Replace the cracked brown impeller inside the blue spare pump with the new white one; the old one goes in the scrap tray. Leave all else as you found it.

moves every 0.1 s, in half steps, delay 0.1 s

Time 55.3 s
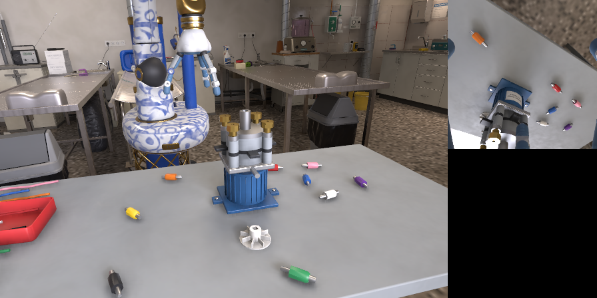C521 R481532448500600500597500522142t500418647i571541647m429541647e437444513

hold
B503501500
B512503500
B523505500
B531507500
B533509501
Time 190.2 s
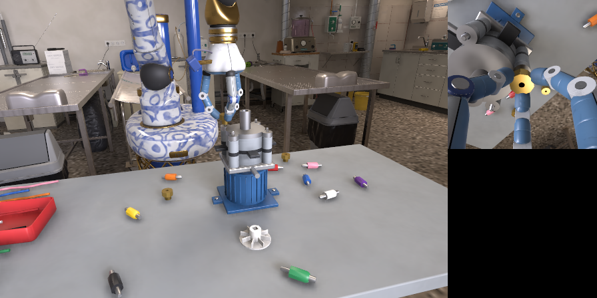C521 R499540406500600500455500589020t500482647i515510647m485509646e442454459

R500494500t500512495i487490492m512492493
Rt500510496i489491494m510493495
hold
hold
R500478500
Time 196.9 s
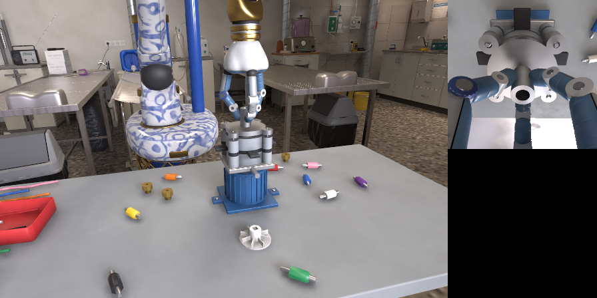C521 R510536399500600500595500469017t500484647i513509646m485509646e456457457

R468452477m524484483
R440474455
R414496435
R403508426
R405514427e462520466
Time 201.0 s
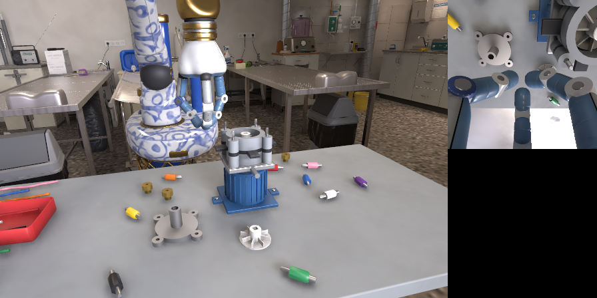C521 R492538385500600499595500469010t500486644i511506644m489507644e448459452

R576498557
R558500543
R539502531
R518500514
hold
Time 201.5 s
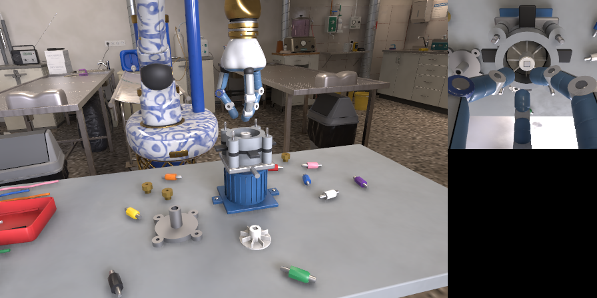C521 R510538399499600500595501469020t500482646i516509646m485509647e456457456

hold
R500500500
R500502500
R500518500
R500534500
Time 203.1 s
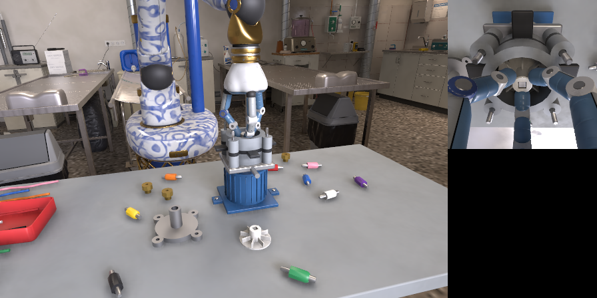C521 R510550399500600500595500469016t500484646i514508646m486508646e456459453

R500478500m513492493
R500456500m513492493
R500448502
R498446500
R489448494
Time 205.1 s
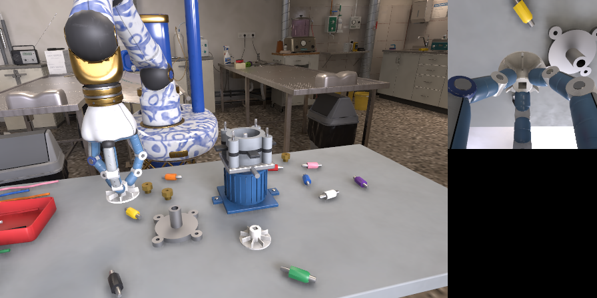C521 R446565365500600501595500469016t500484646i514508646m486508646e430472439

R467556483
R484548490
R495544497
R500544500
R502542500
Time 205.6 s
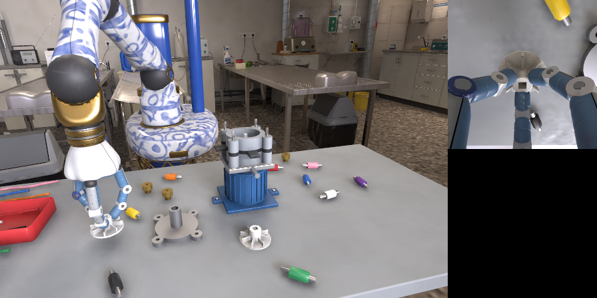C521 R441578363500600500595500469016t500484646i514508646m486508646e428478434

R502538500t500507497i490494495m510494495
R500524500t500503499i497498498m504498498
R500508500t500499500i501500500m499500500
Rt500499500i501501500m499501500
R500502500t500498500i501501500m498501500
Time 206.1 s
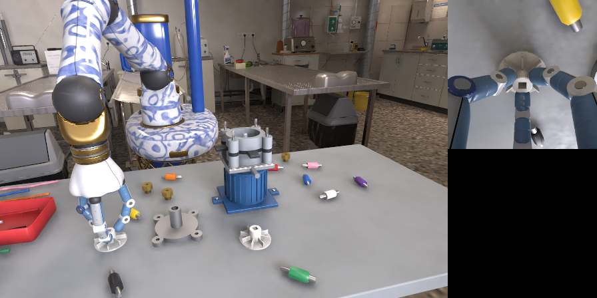C521 R441585363500600500595500469019t500483646i515509646m485509647e428481432

Rt500498500i502501500m498501500
Rt500497500i503502500m497501500
Ri502501500m497502500
hold
R500494500
R500484500
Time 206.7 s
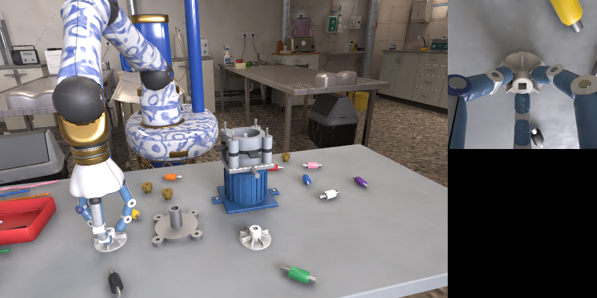C521 R441585363500600500595500469026t500479646i518510646m482511646e428481432

R502466502
R504450503t500497500i503502500m498501500
R511448506t500491500i508505500m493504500
R518456510t500486500i512507500m488506500
R523462515t500483500i515509500m485508500
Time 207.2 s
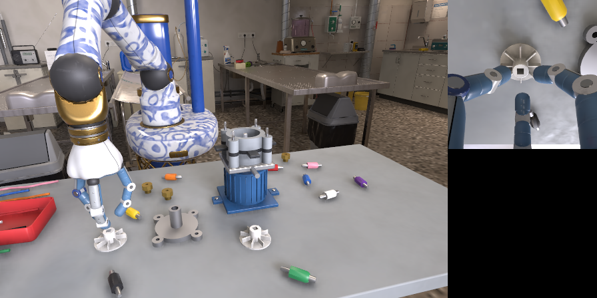C521 R443574364500600500595500469036t500474647i522513646m478513646e429475436

R527464516t500482500i516509500m484509500
R527466516t500482500i517510500m484510500
R527468516t500482500i517510500m484510500
R529468518t500482500i517510500m484510500
R529466516t500483500i516509500m483509500
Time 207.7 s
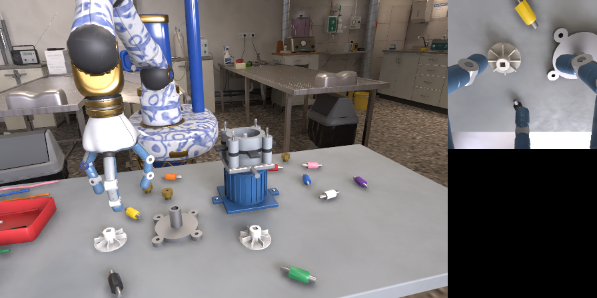C521 R450564368500600500595500469091t500446647i546527647m454527647e433468441

R529466516t500487500i512507500m488507500
R527468518
R529466516
R529468516
R529468516
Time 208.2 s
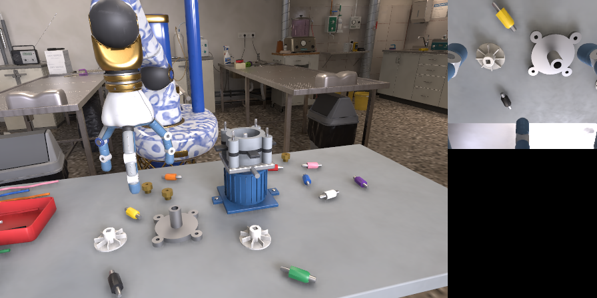C521 R457556372500600500595500469123t500430647i560535647m440535647e435464445

R527468516
R527468518
R529468518
R533468519
R533472519
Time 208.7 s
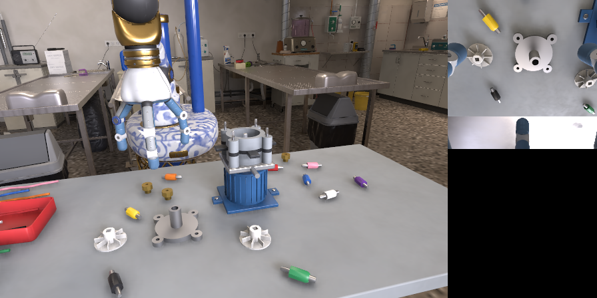C521 R466546378500600500595500469124t500430647i561535647m440535647e440459451

R533476519
R535478520
R537480520
R538484522
R538488522
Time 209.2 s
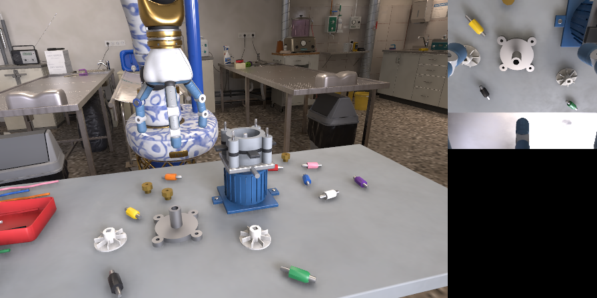C521 R475541383500600500595500469124t500430647i561535647m440535647e442457454

R538490522e507494508
R540494525e507496506
R538498524
R540498523
R540498523
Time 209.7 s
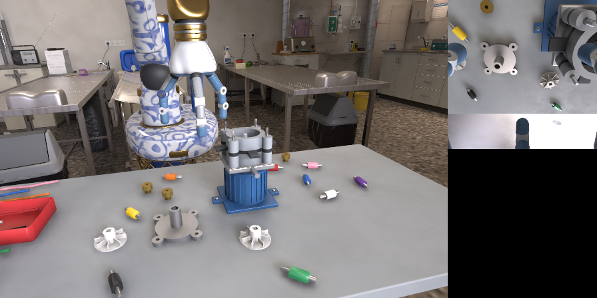C521 R486539389500600500595500469124t500430647i561535647m440535647e445455457

R540500523
R540500525
R540498523
R540498523
R540500523
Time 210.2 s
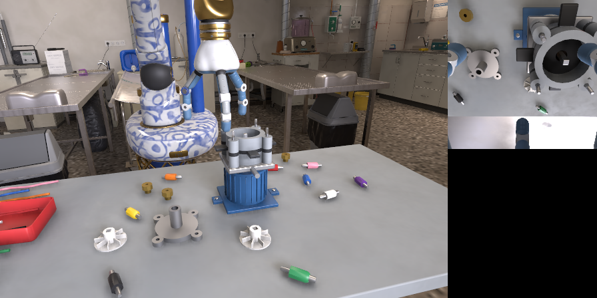C521 R497538395500600500595500469124t500430647i561535647m440535647e450455458

R540500525
R538504522
R537510520
R525526516
R512540509
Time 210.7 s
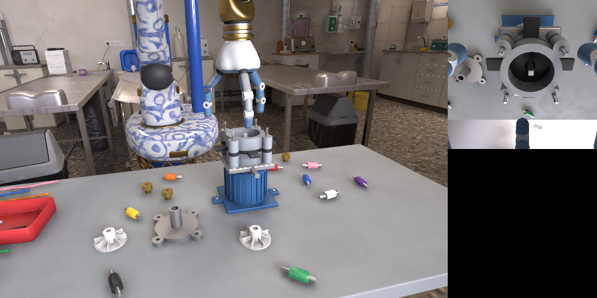C521 R508540401500600500595500469124t500430647i561535647m440535647e454455458

R504544503
R502542500t500504500i498499500m501499500
R500530502t500509500i493496500m506496500
R500516500t500512500i490494500m509494500
Rt500509500i490494500m510494500
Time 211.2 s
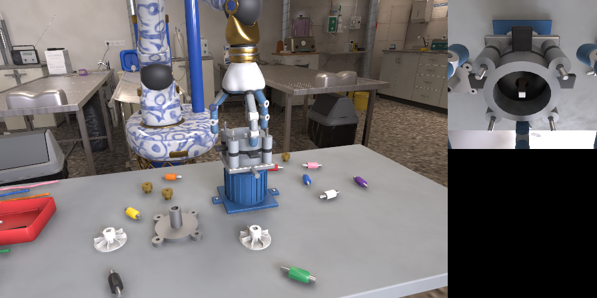C521 R510550403500600500595500469114t500436647i557533647m443533647e455457455

Rt500506500i490494500m498501500
Rt500499501i494497501m507496501
Rt500511501i480489500m523487500
R498500500t500523499i467481495m538478495
Rt500527498i464479493m539477493
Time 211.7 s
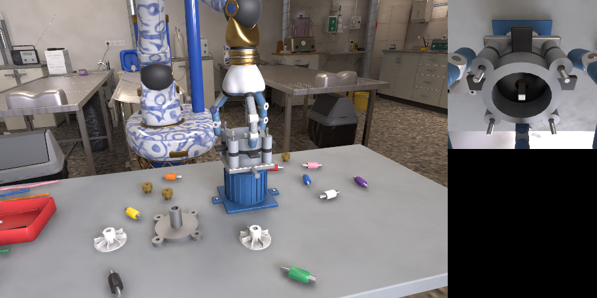C521 R510551403500600500595500469105t500439647i551529647m446531647e456457455

R498496502
R498476502
R498454502
R498442502
R496440501
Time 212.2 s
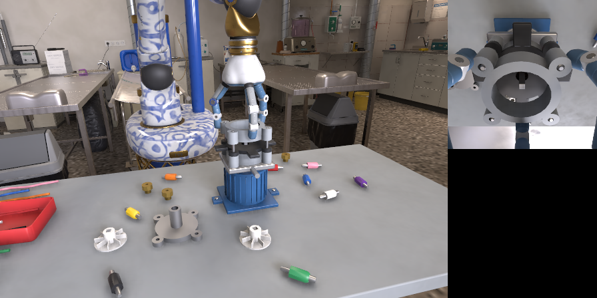C521 R510543402500600500595500469103t500440647i550529647m447531647e455456458

R479446504
R456458507
R422478512
R392500516
R378508517
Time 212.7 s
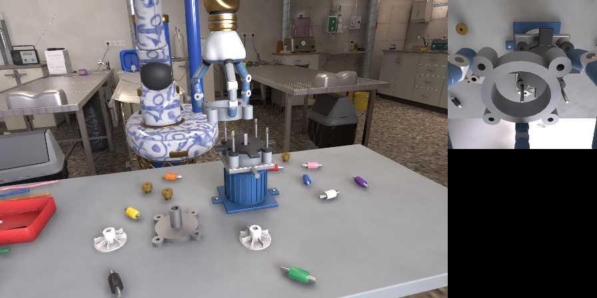C521 R493535405501600500595499469103t500440647i550529647m447530647e448450469

R375514519
R375524519m537477493
R380536518
R386550517i466479492
R388560515
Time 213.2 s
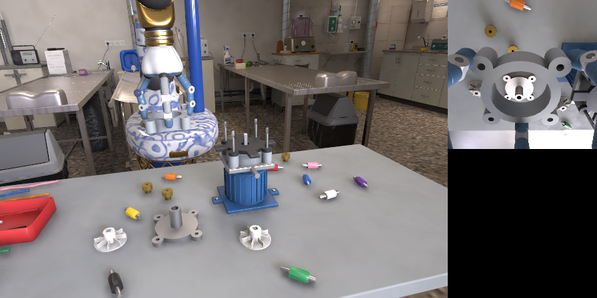C521 R460544410501600500595499469103t500440647i550528647m447530647e442446481

R392564516
R394566517
R395566515
R397564515
R403562514e455514472
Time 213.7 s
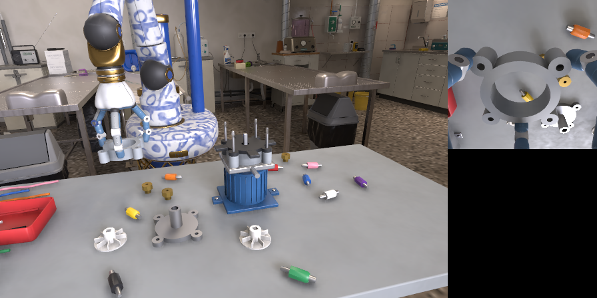C521 R431562414501600500595499469103t500439647i550528647m447529647e435447476

R412560512
R437554509i467479493m537477493
R466548505
R487546501
R496548499
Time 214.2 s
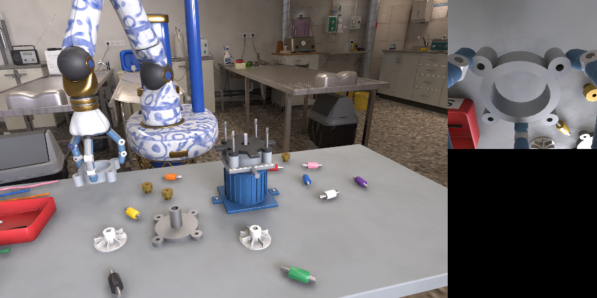C521 R416577416500600500595500469103t500439647i550528647m447529647e425452468

R500546498
R502540500t500521499i475483496m528483497
R500524500t500507500i491494500m510494500
R500508500t500499500i500501500m499500500
R500502500t500499500i501501500m499501500
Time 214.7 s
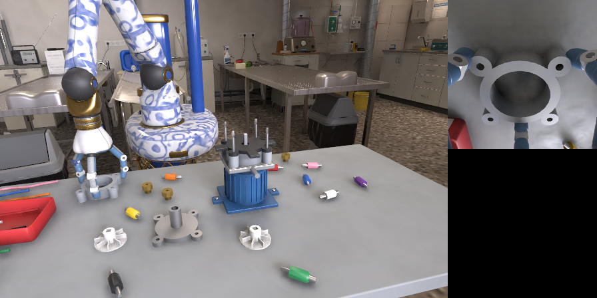C521 R416586416500600500595500469106t500438647i551528647m446530647e422456462

Rt500499500i501501500m499501500
Rt500499500i502501500m499501500
Rt500495500i506503500m495503500
Rt500493500i507504500m494504500
Rt500496500i505504500m496503500
Rt500499500m500501500
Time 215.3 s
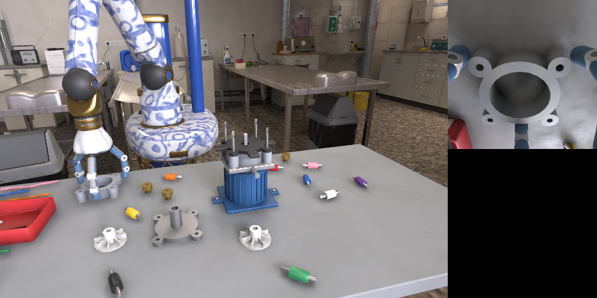C521 R416586416500600500595500469118t500432647i556532647m441533647e422456461

R500498500t500501500
R500492500
R500478500
R502456500
R515438497t500495500i505503500m496503500
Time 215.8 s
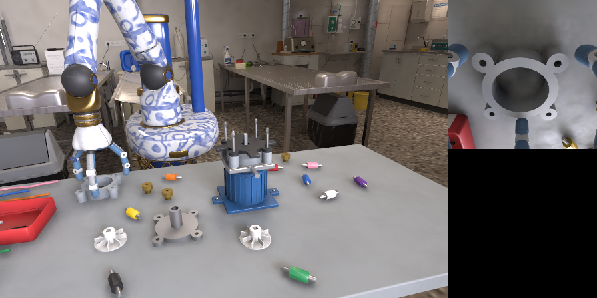C521 R417581416500600500595500469120t500431647i558534647m440534647e424453465

R545428491t500493500i507504500m494504500
R573426485
R592428481
R601430478
R605430479
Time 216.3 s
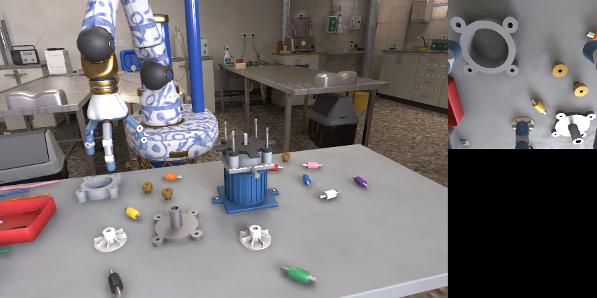C521 R436561412499600500595501469135t500424647i565538647m434538647e435447476

R605430479
R605430477
R609434478
R613442477
R618454476
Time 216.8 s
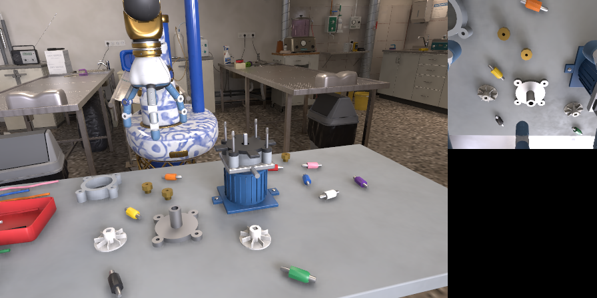C521 R465542406499600500595500469135t500424647i565538647m434538647e442447477

R622472475
R626486473
R624496473
R618500474
R607506478
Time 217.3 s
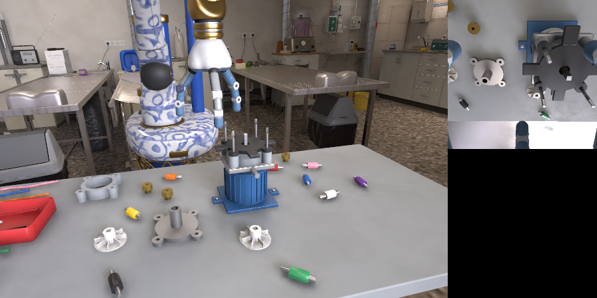C521 R496538400499600501595501469135t500424647i565538647m434538647e448452464

R581514484
R547530491
R522542494
R506548499
R500550500
